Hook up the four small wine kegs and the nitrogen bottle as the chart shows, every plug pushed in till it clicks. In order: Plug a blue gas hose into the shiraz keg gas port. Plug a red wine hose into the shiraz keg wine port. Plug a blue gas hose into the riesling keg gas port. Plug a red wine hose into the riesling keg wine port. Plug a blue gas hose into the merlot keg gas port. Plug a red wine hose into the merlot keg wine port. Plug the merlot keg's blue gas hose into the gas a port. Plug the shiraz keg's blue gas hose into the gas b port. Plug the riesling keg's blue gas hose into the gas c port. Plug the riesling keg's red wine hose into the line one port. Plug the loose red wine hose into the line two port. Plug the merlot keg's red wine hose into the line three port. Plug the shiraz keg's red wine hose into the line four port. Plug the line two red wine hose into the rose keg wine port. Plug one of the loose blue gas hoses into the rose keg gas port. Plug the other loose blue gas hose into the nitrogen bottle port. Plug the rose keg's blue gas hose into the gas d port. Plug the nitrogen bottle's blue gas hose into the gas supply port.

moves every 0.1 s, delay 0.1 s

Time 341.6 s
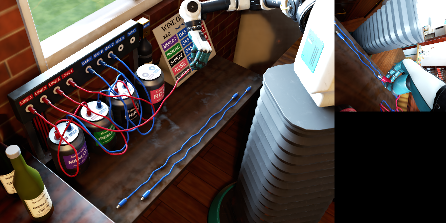C546 R526726536460585465576509435008t516535625i523559627m503557626r487551622l472552609e596683590

R469476491486503515500
R469477495487504515500
R469478498487506515500
R470482502489507515500
R470487504489508515500
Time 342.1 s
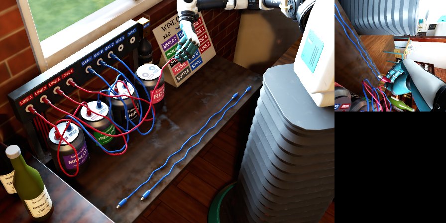C546 R509714534438562452567512427008t516535625i523559627m503557626r487551622l472552609e595683590

R471493506490509515500
R471498507491510515500
R472503508492512514500
R474508507492512514500
R477514508492513513500
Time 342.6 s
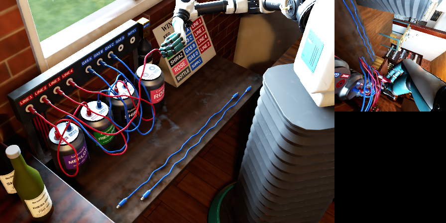C546 R496713538419540457552513416008t516535625i523559627m503557626r487551622l472552609e597689587

R478519508492514513500
R480524508492515512500
R482528507492515511500
R484531505492515510500
R485532504493515509500
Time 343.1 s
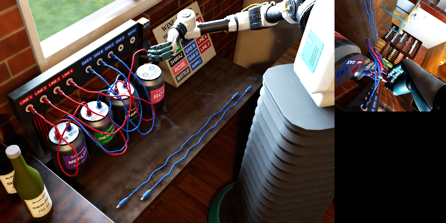C546 R485724543405516474527509404008t516535625i523559627m503557626r487551622l472552609e600706576

R489528501494513507500
R493521499496510505500
R497511498498506503500
hold
hold
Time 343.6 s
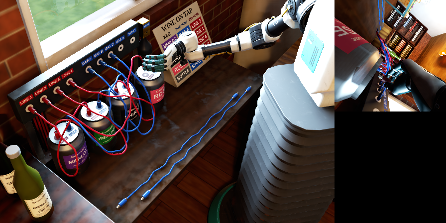C546 R480735544401505490510503401008t516535625i523559627m503557626r487551622l472552609e601715566

hold
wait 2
R500498499
R501497500
hold
hold
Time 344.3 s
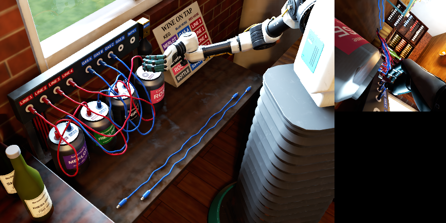C546 R480734545401506490510503401008t516535625i523559627m503557626r487551622l472552609e602714567

hold
R502505499494499505500
R504511500490499509500
R503512500491500508500
R501507499
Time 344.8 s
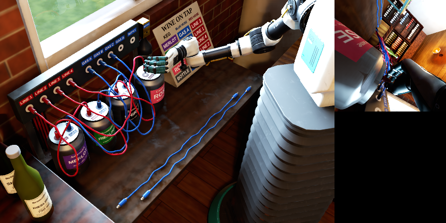C546 R482737545401496489511494401008t516535625i523559627m503557626r487551622l472552609e601718562

R500505499
R500506499
R500505499
R500504498
R501503499m501491496r501495498
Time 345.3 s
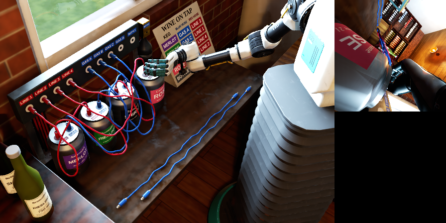C546 R481740545401495489511494401008t515535625i523559627m503557626r487552622l472552609e599719559

hold
hold
R500506500499500499500
R500509500498500499500t505539481i496477490m501488495r501494497
R501512500497500499500t506540479i496475489m501487494
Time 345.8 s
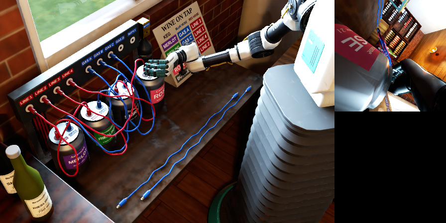C546 R481741545401495489511492401008t514535625i524558626m504557626r487551622l472552609e598719558

R500512500497501499500t506541479l500499500
R500513500
R500513501499501498500
R501513501
hold
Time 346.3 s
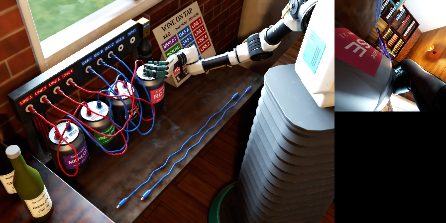C546 R482742545401493489511489401008t512535625i522558627m503558627r487553623l472551609e596720556

hold
R500505500500500499500t508538481i497477490m501487494r502494497l500501500
R500499499500500500500t506522491i498488495m501494496r501501498l499506500
R500498498t503502499i499502499m501503499r501508499l499510500
R500498498t502495500i499506499m500506499r500511500l500513500
R500497498502500497500t503494500i499505499m501506499r500510500l501508500
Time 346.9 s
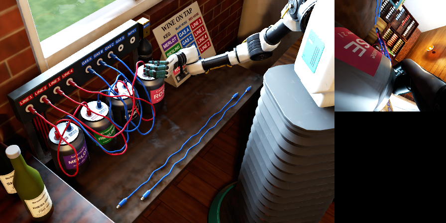C546 R481742545401493489511489401011t513534624i522560626m504560626r488558621l472558609e598720557

R500496499505500495500i499504499r500505500l501506500
R500495500506500494500t502497500i499502500m500501500r500501500
R500495500506500494500t500500499i499500500
R500497500504500496500t499501500i500499500m500499500
hold
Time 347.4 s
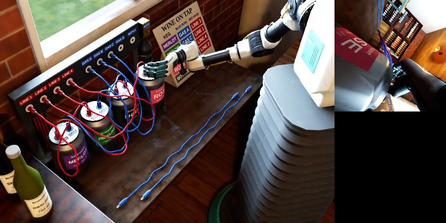C546 R481741545401503489510496401020t515529624i521564625m504564625r487565622l473566609e600718561

hold
hold
Rt500505500i500496500m500495500r500494500l500495500
hold
Rt500505500i500496500m500495500r500494500l500494500
Rt500500499i500501500m500495500r500494500l500494500
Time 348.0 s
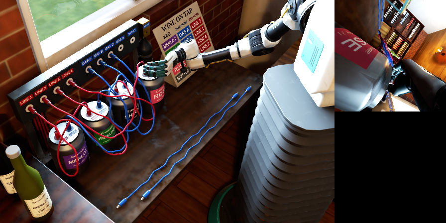C546 R481741545401503489511496401013t515533625i521561626m504560625r487559622l472561609e600718561

Rm500495500r500494500l500494500
Rt501516495i500492497m500497498r500496499l500497500
Rt503530489i499484495m500494496
Rt503527490i499487496m500495497
Rt503526489i499487495
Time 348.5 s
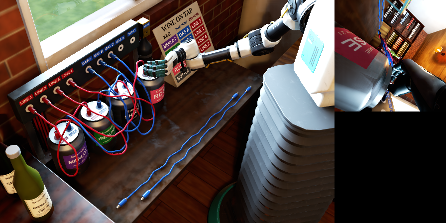C546 R481741545401503489511496401009t514535624i521560625m504558625r487556622l472556610e600718561

Rt504529487i499484494m501493496l500499500
Rt505533485i499482493m501491496
Rt505536482i499480492m501490495
Rt506538480i499479491
Rm501489495r501496499
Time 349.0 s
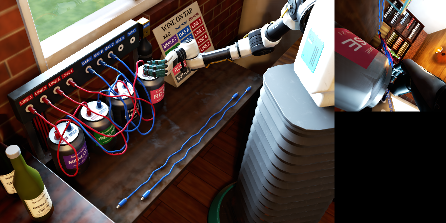C546 R481741545401503489511496401008t514536624i518560625m504558625r487557623l472555610e600718561

R500499499
R500501498499500500500
R500503499498500500500
R500505499
R500506499498500499500
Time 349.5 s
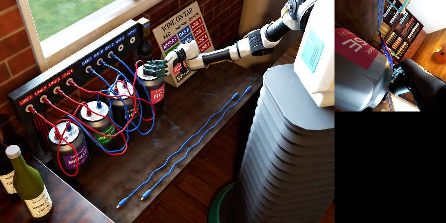C546 R481742545401502489511495401008t513536624i517560625m504559626r487557623l472555610e599718561

hold
hold
hold
R500507499499501499500
R501509500498501499500
R501510500498501499500
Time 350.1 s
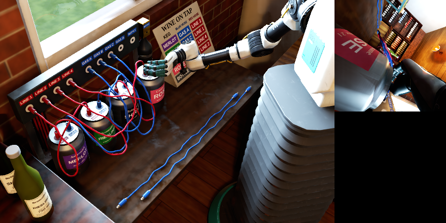C546 R481742545401501489511492401008t512536624i517560625m504559626r487557623l472555610e598719559

R500511500i503478491r501492496l500499500
hold
R500511501500501498500
hold
Rt509538480i490482492m500487494r501493497
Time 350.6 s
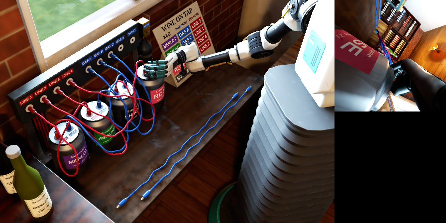C546 R481742545401499489511490401007t511536624i530557625m504559626r487556622l472554610e598719558

hold
R500511502499501498500
R500511501495501500500i498478491
R501512501495501500500
R501511501497501499500
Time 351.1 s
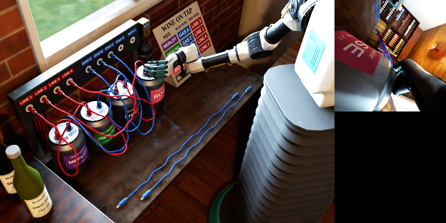C546 R481743545401497489511485402007t509538623i524559626m502561627r487557623l472554610e596720557

hold
hold
R500513502500501497500
R500514502499501497500
R500514502499501497500
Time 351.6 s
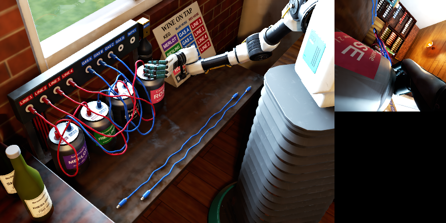C546 R481743545401497489512482402007t508538623i526558626m502561627r487558623l472554610e596720556

hold
hold
R500513502502501496500
R500513502503501495500
hold
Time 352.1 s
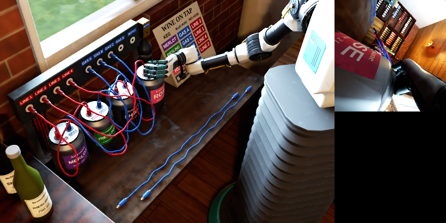C546 R481743545401499488512483402007t508538623i526558626m502561627r487558623l472554610e596720556

hold
R500514502500502498500
R500514502498502499500
hold
hold
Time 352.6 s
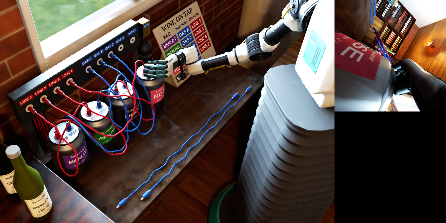C546 R481743545401497489512480403007t508538623i526558626m502561627r487558623l472554610e595720556

hold
R501513503503501496500
R501513503504501495500
R502513504504501495500
R502513504503501496500t511537481m502484493l500499500
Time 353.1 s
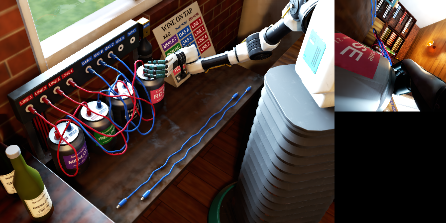C546 R481743545401500488511483402007t508538623i526558626m502561627r487558623l472554610e596719557

hold
hold
R503513504
R504513504
R505513504
R505513504
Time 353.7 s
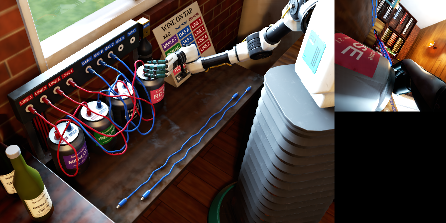C546 R482743545401500488512484402006t508539623i526559626m501562627r487558623l472553610e597719558

hold
hold
R503513503
hold
hold
R501506501500501499500t511533484i493479491m503485494r501493497
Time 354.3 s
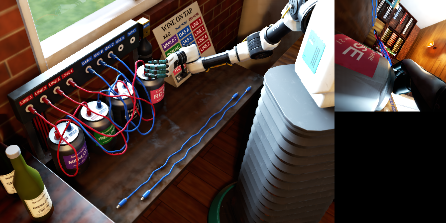C546 R482743546401500488512484402006t508539623i526559626m501562627r487558623l472553610e597719558

R500500499500500500500t508517494i494488495m503491496r501499498l500505500
R499498498t507498500i497499498m502499498r501505499l500509500
R500497499t506492501i500504499m502503498r501507499l500512500
R500497498504500498500t506491501m501502498
R499496497508501498500t504492500i500503499m501501498
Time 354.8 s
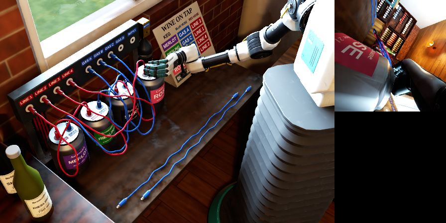C546 R482742546401500488512485402017t515532624i521563625m504564626r487564621l472565610e598719559

R498495497511501498500t501497500i500501500
R499495498511501498500t499500500
R500496499507500498500m500500501
Rt499501500
hold
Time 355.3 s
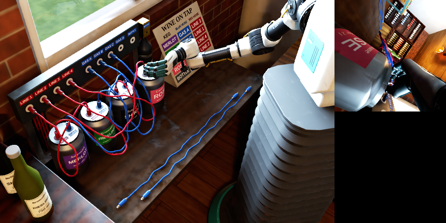C546 R481741545401505489511498401020t515529624i521564625m504564625r487565621l472566610e600717562

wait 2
Rt500505500i500495500m500495500r500495500l500494500
hold
Rt500505500i500495500m500494500r500495500l501494500
Rt500502500i500500499m500494500r500495500l501494500
Ri500498499m500499499r500494500
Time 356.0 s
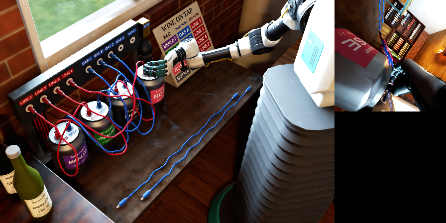C546 R481741545401505489511497401012t515533625i521561626m504558626r487559622l473559610e600717562

Rt501515495i500491498m500497498
Rt503529488i499485495m500494496
Ri499485494m500492496r500498500
Rt503528488i499484494l500499500
hold
Rm501492497r500497499
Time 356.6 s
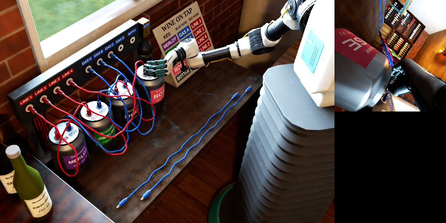C546 R481741545401505489511498401008t515535624i521560626m503558626r487555622l473555610e600717562

Ri499483494m501491497l500499500
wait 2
R500497498
R500495498t504529488i499483494m501491496r501496499l500499500
R500493499
R500493499t504533485i499480492m501489495
R500494498t505536482i500477491m501488495l500499500
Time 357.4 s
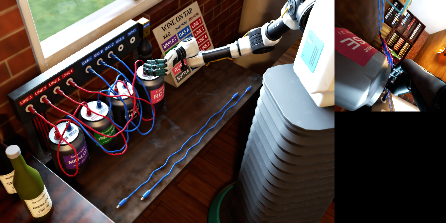C546 R481740545401505489511498401008t515536624i519560626m504558626r487553622l473553610e600717563

Rt505538480i500476490m501487494
hold
Rt505538480m500485493r500498500l500499500
hold
R500498500
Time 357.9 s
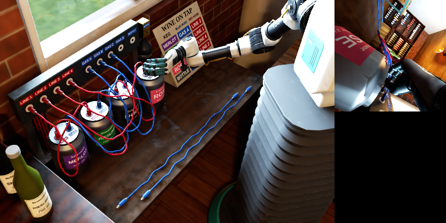C546 R481739545401505489511497401007t515537624i526559626m502558627r488550622l472552610e600717563

R501494500
R501490499
R501487499
R500487499
R500491499
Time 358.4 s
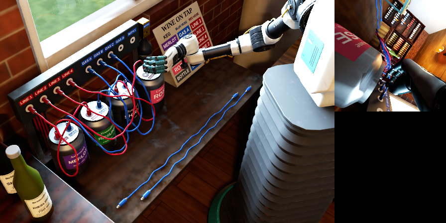C546 R481735545401505489511498401007t514537624i526559626m502559627r488550622l472552610e601715565

hold
hold
R501499499499500501500
R501501499495501505500
R502503499491501508500
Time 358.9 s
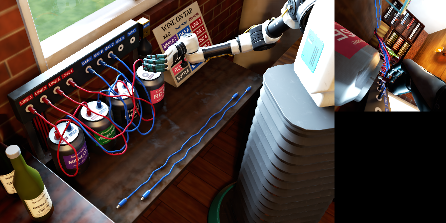C546 R481735545401502489510495401007t514537624i526558626m502559627r488550622l472552610e602716565

R502505499488501511500
R502505499488500511500
R502506499492500507500
R501505499
R500506499
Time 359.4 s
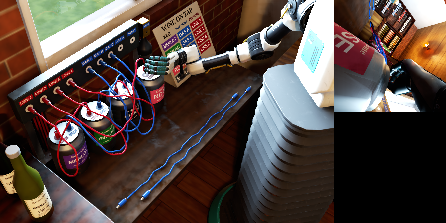C546 R482738545401488491512482402007t514537624i526558626m502559627r488550622l472552610e599720557

R500505499
R500505499
R501504499
R501503499
hold
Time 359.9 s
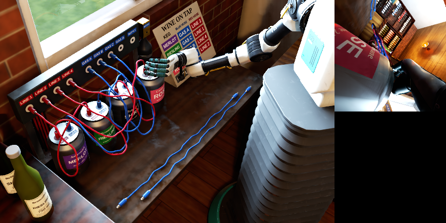C546 R482740545401487491512482402007t514537624i526558626m502559627r488550622l472552610e597721555

R500501499
hold
hold
R501504499t507539480i494477490r500499500l500499500
R501506499
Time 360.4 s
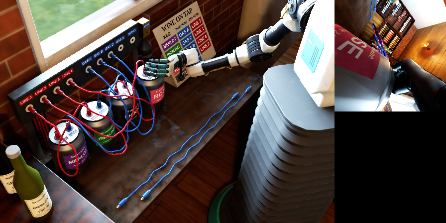C546 R482740545401487491512482402007t513537624i524559626m502559627r488550622l472552610e597721555

R500506499
Ri498475488m503483492
R500503499
hold
hold
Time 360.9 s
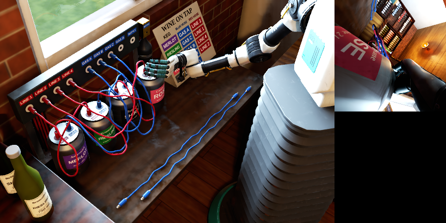C546 R482741545401487490512482402006t512538624i524558626m502560627r488549622l472551610e596721554

hold
R500500499t508537481i495477490m502485493
R500497499t506528487i496482492m502488494r500503500l499503500
R500497499500500501500t504508497i497494497m502498497r499510500l499510500
R500497499501500501500t502494500i496504499m501504498r500514500l500513500
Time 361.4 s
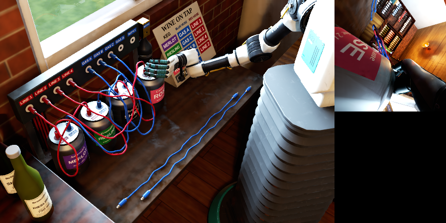C546 R482741545401488491512482402008t513537624i524559626m503560627r487552622l472554610e597721555

R500496498503500497500t502492500i498505499m501504498l500509500
R500496499507500493500t502493500i498505499m500504499r500507500l501507500
R500497499509500491500i499503500m500502500
R500498500509500491500t500499500i500501500r500501500
R499498499509500490500i500499500
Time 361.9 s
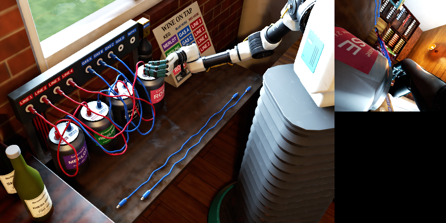C546 R482741545400500490510492401021t515529624i521565625m504565625r487564622l472566610e600719560

R499497499508500491500t500501500i500499500m500499500
R500497499505500494500
hold
hold
hold
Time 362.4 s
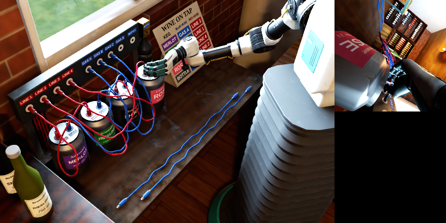C546 R481741545401509491509498400019t515530624i521564625m504564625r487564622l473566610e601716564

Rt500504500i500495500m500496500r500495500l500494500
hold
Rt500504500i500497500m500495500r500495500l500494499
Rt500504500i500501500m500495500r500495500l500494499
Rt500499500i500499500m501500500r500495500l500496500
Rt501513495i500491497m500497498
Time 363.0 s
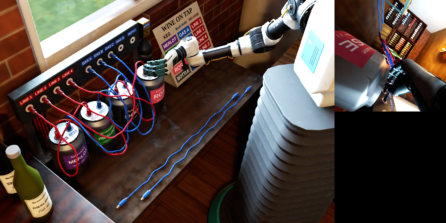C546 R481741545401509490509498400012t515533625i521562626m504559626r487556622l472557609e601716564

R500499499t503525490i499485495m500494497
Rt502523491m500493497r500499500l500499500
Rt503525490i499484494m501493497
Rm501492497
Rr500498499l500499500
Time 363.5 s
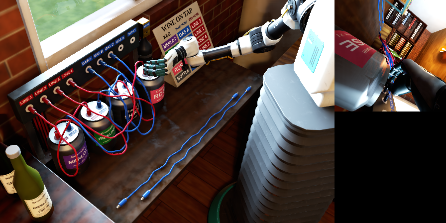C546 R481741545401509490509498400008t515537623i521560625m504559625r487556622l472556609e601716564

Rt503525489i499483494r500497499
hold
Rt503526488m500491496l500499500
R500501499
R500504499499500499500
R500505499498500499500t504528487i499481493m501490496r501497500
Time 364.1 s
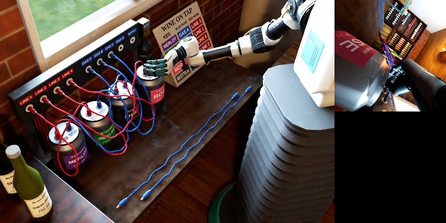C546 R481741545401509490510497401007t514537623i521560626m503559625r487555622l472554609e601717563

R500506500498500499500t505532485i499479492m502489496
R500506500t506535482i499477490m502488495l500499500
Rt506536481i498476490m501487494
R499506500r500496499l500499500
Ri502476490
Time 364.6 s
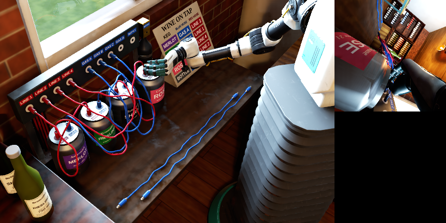C546 R482741545401508489510495401007t512538623i520559626m502559626r487554623l472553609e600717563

R499505500500501499500
hold
hold
R500507500499501499500
R500508501498501499500
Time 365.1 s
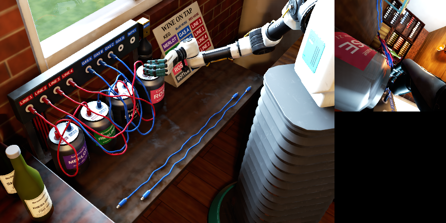C546 R482742545401507490510494401006t512537623i521559626m502559626r487554623l472553609e600717562

R500509501498501499500
R499510501499501499500t508537481i498476489m502486494r502491496l501499500
R499509501499501498500
Rt508532485i498479491m503487494r501492496
Rt507528488i498481493m503488495r501493497l500499500
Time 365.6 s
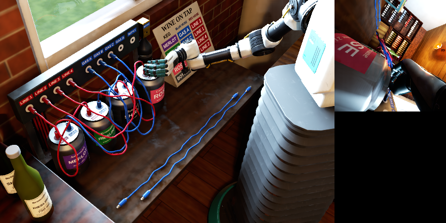C546 R482742545401507489510491401006t511538623i521558626m502559627r487553623l473552609e599718561

R499509501t506523491i499484494m502489495r501494497
Rt506518494i500487495m501490496r501495498
Rt505512497i499490497m501491497
R499510502500501499500t505508498i499492497m501493497r500501501
R500512502499501499500
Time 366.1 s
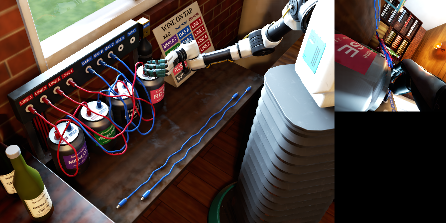C546 R482742545401506489510490401008t511537624i522559627m503560628r488548621l473551609e599718561

R500512502498501499500
hold
Ri500494498m501494498
hold
hold
